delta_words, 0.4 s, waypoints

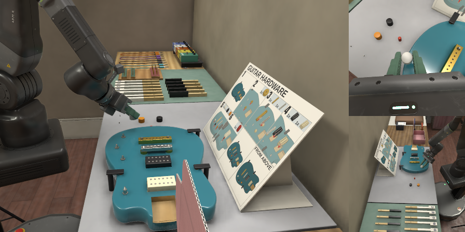R -132 394 829, 52 71 48, 71 -5 -70, 24. Camera 1303, 1 43 90, 100 -2 0

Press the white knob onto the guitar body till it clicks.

R left 25 down 18 near 59 tipaway 2 cw 8 tipleft 3 close 23
